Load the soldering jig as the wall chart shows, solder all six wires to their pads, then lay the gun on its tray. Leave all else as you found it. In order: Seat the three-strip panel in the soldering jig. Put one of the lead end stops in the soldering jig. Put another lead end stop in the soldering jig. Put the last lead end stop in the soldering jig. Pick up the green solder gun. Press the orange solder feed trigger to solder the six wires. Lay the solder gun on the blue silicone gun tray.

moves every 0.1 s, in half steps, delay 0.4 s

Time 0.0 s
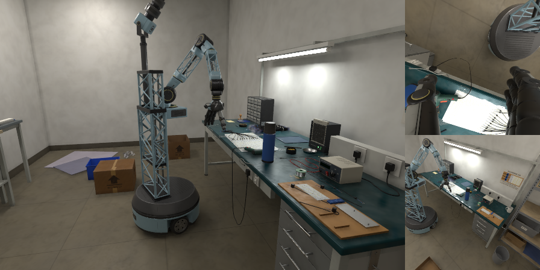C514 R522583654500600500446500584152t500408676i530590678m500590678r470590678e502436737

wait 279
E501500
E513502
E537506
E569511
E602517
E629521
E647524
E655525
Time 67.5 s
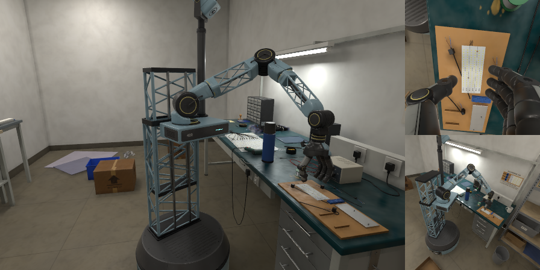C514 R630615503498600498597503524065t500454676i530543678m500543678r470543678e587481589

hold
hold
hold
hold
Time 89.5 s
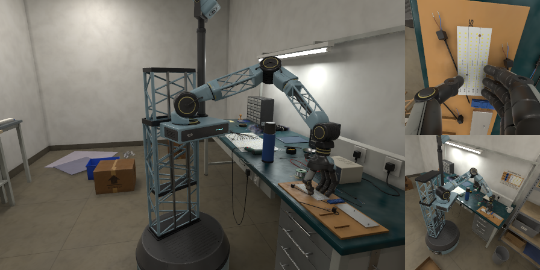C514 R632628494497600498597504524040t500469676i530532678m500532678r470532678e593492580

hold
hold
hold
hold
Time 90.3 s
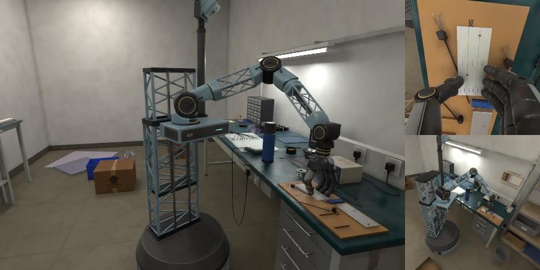C514 R632628494497600498597504524040t500469676i530532678m500532678r470532678e593492580

hold
hold
hold
hold
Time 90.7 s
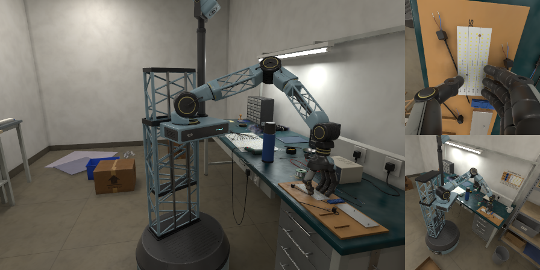C514 R632628494497600498597504524040t500469676i530532678m500532678r470532678e593492580

hold
hold
hold
hold
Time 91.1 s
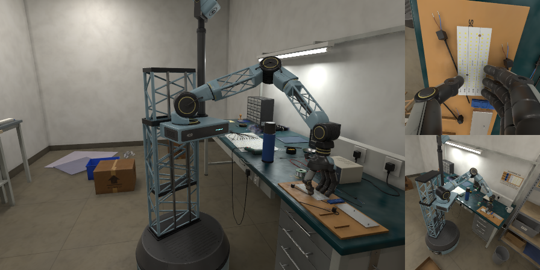C514 R632628494497600498597504524040t500469676i530532678m500532678r470532678e593492580

hold
hold
hold
hold
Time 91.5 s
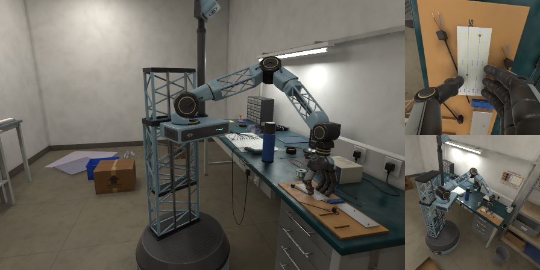C514 R632628494497600498597504524040t500469676i530532678m500532678r470532678e593492580

hold
hold
hold
hold
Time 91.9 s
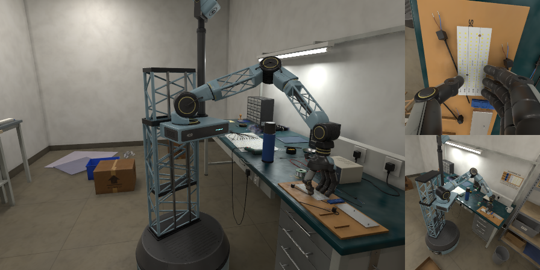C514 R632628494497600498597504524040t500469676i530532678m500532678r470532678e593492580

hold
hold
hold
hold
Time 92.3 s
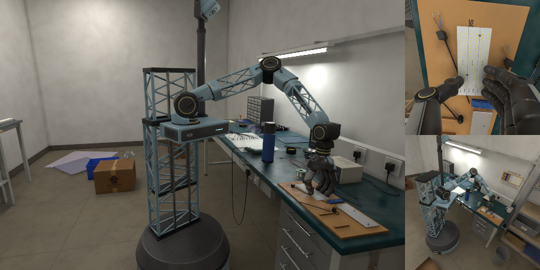C514 R632628494497600498597504524040t500469676i530532678m500532678r470532678e593492580

hold
hold
hold
hold
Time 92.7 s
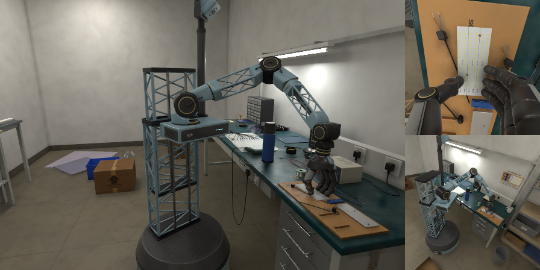C514 R632628494497600498597504524040t500469676i530532678m500532678r470532678e593492580

hold
hold
hold
hold
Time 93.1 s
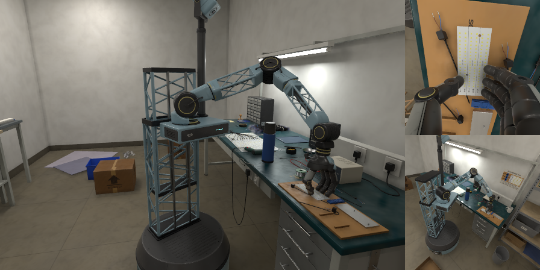C514 R632628494497600498597504524040t500469676i530532678m500532678r470532678e593492580

hold
hold
hold
hold
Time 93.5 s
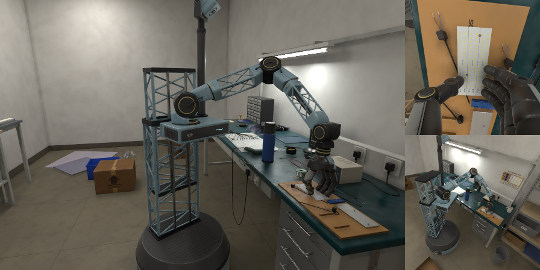C514 R632628494497600498597504524040t500469676i530532678m500532678r470532678e593492580

hold
hold
hold
hold
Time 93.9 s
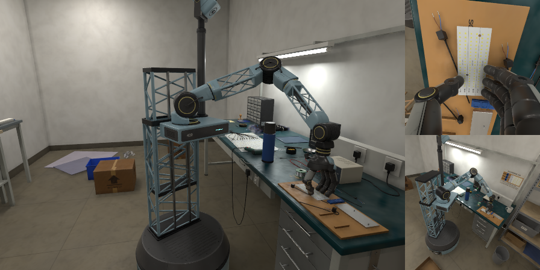C514 R632628494497600498597504524040t500469676i530532678m500532678r470532678e593492580

hold
hold
hold
hold
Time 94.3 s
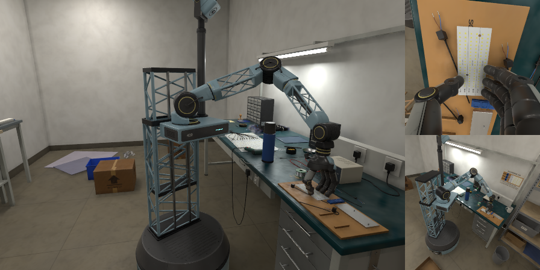C514 R632628494497600498597504524040t500469676i530532678m500532678r470532678e593492580

hold
hold
hold
hold
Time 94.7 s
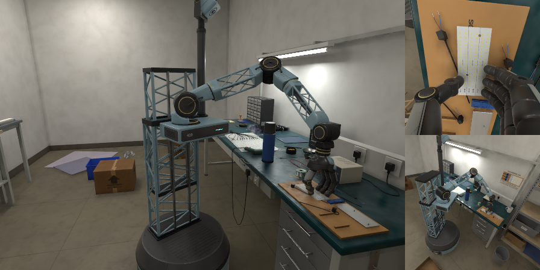C514 R632628494497600498597504524040t500469676i530532678m500532678r470532678e593492580

hold
hold
hold
hold
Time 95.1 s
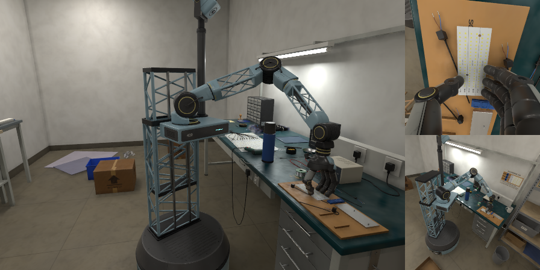C514 R632628494497600498597504524040t500469676i530532678m500532678r470532678e593492580

hold
hold
hold
hold
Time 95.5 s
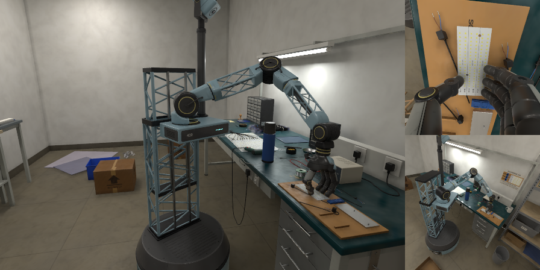C514 R632628494497600498597504524040t500469676i530532678m500532678r470532678e593492580

hold
hold
hold
hold
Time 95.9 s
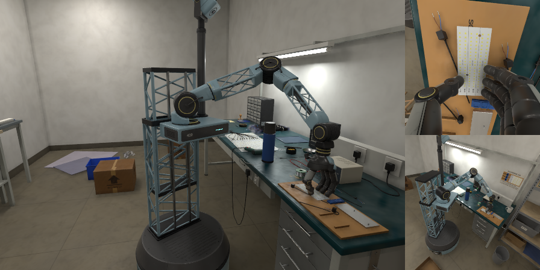C514 R632628494497600498597504524040t500469676i530532678m500532678r470532678e593492580

hold
hold
hold
hold
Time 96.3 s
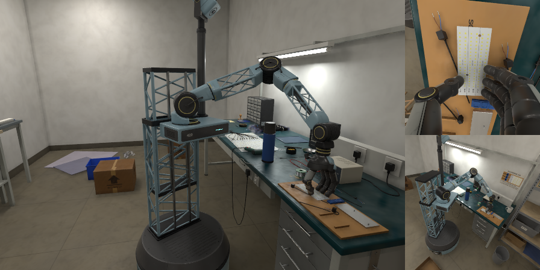C514 R632628494497600498597504524040t500469676i530532678m500532678r470532678e593492580

hold
hold
hold
hold
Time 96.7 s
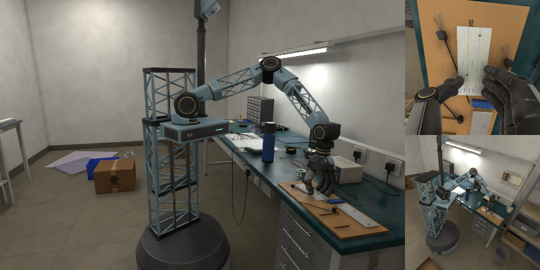C514 R632628494497600498597504524040t500469676i530532678m500532678r470532678e593492580

R500484500
R499466498500498500500
R502456491502484499500
R506458484502466499500
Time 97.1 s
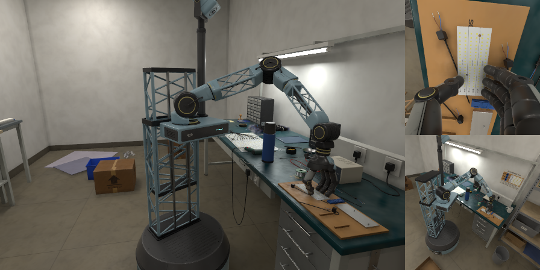C514 R632628494497600498597504524040t500469676i530532678m500532678r470532678e593492580

R512464476500448500500e487464469
R514472475499434498500e488466460
R514480471499428498500e490474457
R514488469502426499500
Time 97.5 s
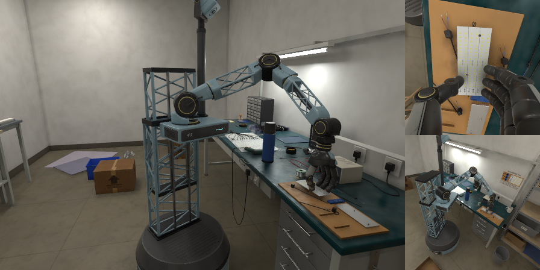C514 R633620492497600499593503536039t500469676i530532678m500532678r470532678e591486579

R514490469500426500500
R512492471499426498500
R514494475501426498500
R513496473501426498500
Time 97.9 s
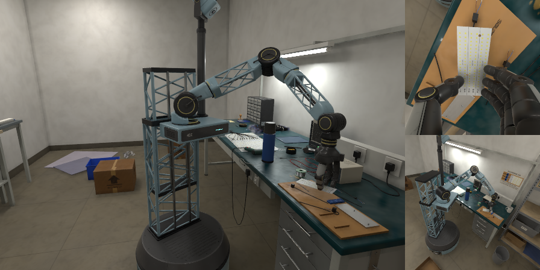C514 R636616486499600498563502578039t500470676i530532678m500532678r470532678e588480570

R511498472500428500500
R511498474500428500500e489488447
R512500476502426499500
R512498471501426498500
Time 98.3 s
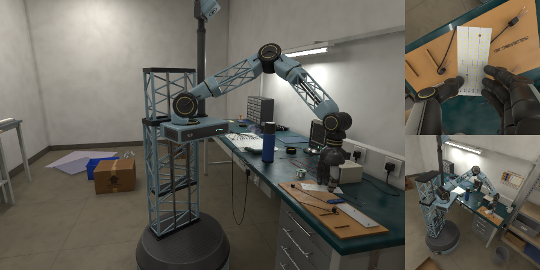C514 R639615480501600499512501599038t500470675i530532678m500531678r470532678e587477560

R511500474499426498500
R514500475500426500500
R513502473500426500500
R512504471500426500500
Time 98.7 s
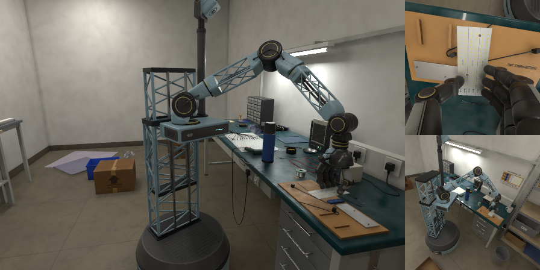C514 R641615475501600500459501591038t500470675i530532678m500531678r470532678e584476548

R512504471500426500500
R514506471500426500500e508524477
R516508468499428498500e520538498
R514514471499432498500e525546507
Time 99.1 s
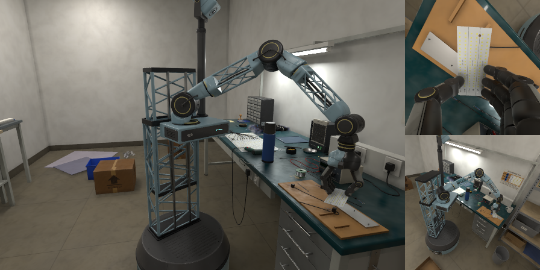C514 R644615469501600500417500555037t500470675i530532678m500531678r470532678e583477539

R513520473500442500500e521544500
R510524478500456500500e513534488
R506526486499472498500e506522484
R502526493499486498500e503516489
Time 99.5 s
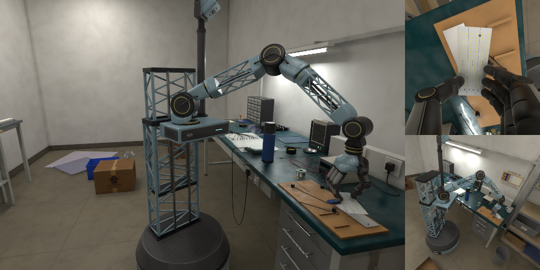C514 R648618462500600501400500499037t500470675i530532678m500531678r470532678e586484536

R500516500e503510495
Re500502500
R500498500498500501500
hold
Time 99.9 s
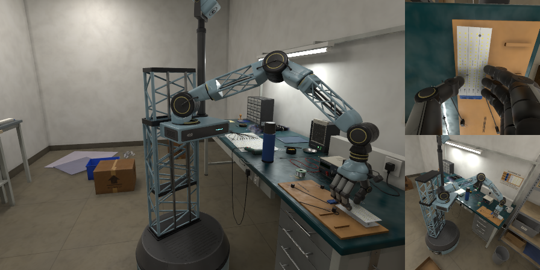C514 R649623459500600501402500481037t500470675i530532678m500531678r470532678e588490534

hold
hold
hold
hold
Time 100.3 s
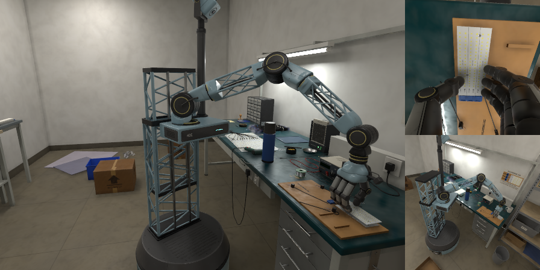C514 R649623459500600501402500481037t500470675i530532678m500530678r470532678e588491534

hold
hold
hold
hold
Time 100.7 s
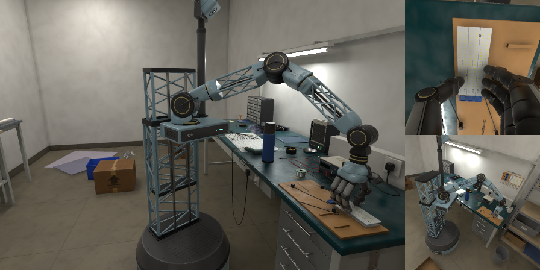C514 R649623459500600500402500481037t500470675i530532678m500530678r470532678e588491534

hold
hold
hold
hold
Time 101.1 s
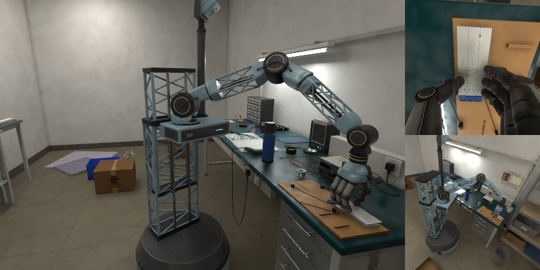C514 R649623459500600500402500481037t500470675i530532678m500530678r470532678e588491534

hold
hold
hold
hold
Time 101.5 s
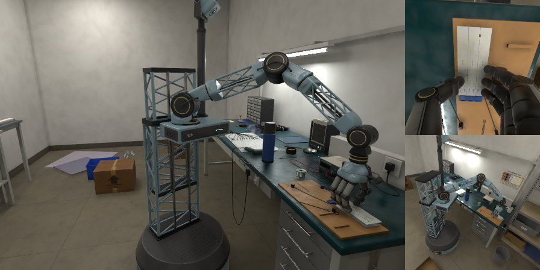C514 R649623459500600500402500481037t500470675i530532678m500530678r470532678e588491534

hold
hold
hold
hold
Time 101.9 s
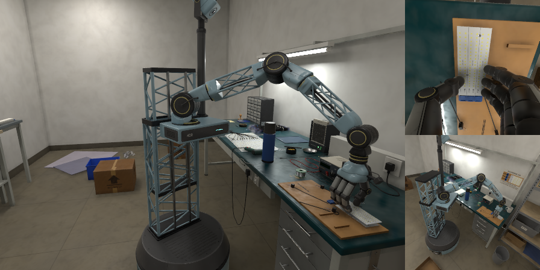C514 R649623459500600500402500481036t500470675i530532678m500530678r470532678e588491534

hold
hold
hold
hold
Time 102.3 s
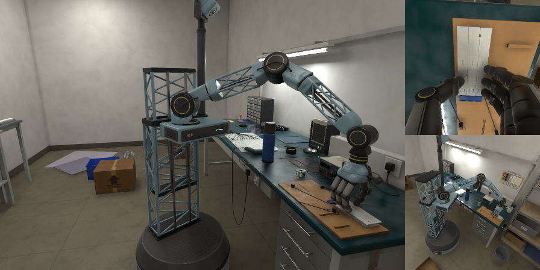C514 R649623459500600500402500481035t500470675i530532678m500529678r470532678e588491534

hold
hold
hold
hold
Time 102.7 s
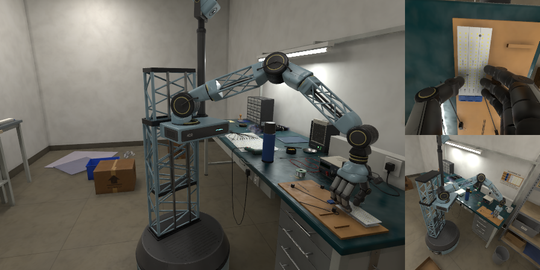C514 R649623459500600500402500481033t500471675i530533678m500527677r470533678e588491534

hold
hold
hold
hold
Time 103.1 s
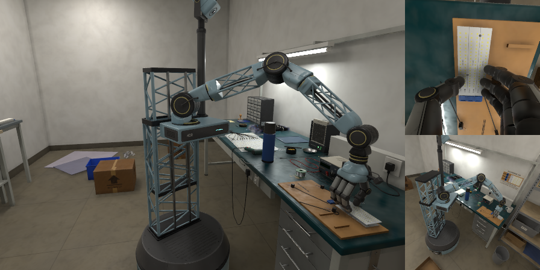C514 R649623459500600500402500481032t500471675i530532678m500527677r470533678e588491534

hold
hold
hold
hold
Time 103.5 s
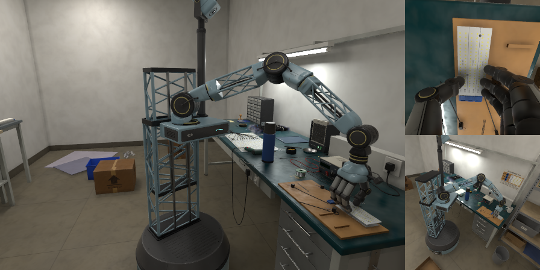C514 R649623459500600500402500481032t500471675i530532678m500527677r470533678e588491534

hold
hold
hold
hold
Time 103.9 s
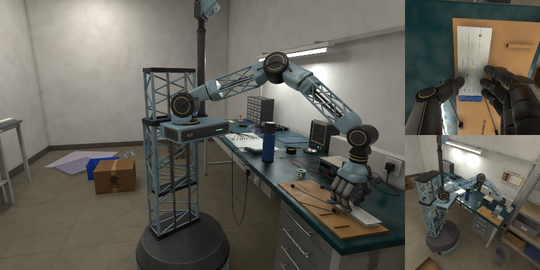C514 R649623459500600500402500481032t500471675i530532678m500527677r470533678e588491534

hold
hold
hold
hold
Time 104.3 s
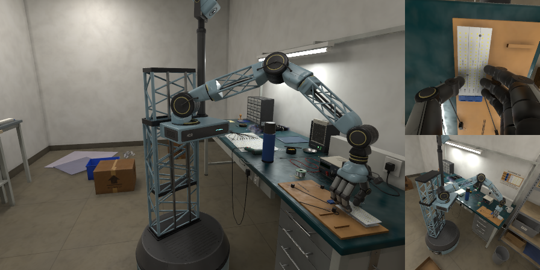C514 R649623459500600500402500481032t500471675i530532678m500527676r470533678e588491534

hold
hold
hold
hold
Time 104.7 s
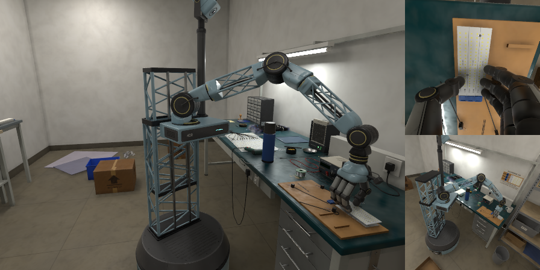C514 R649623459500600500402500481032t500471675i530532678m500527676r470533678e588491534

hold
hold
hold
hold
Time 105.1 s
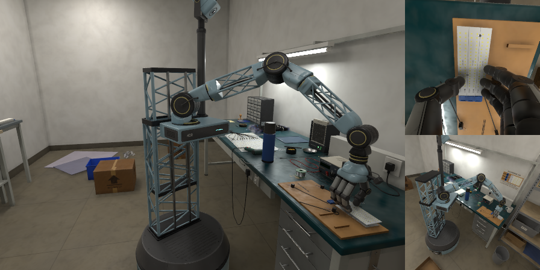C514 R649623459500600500402500481032t500472675i530532678m500526676r470533678e588491534

hold
hold
hold
hold
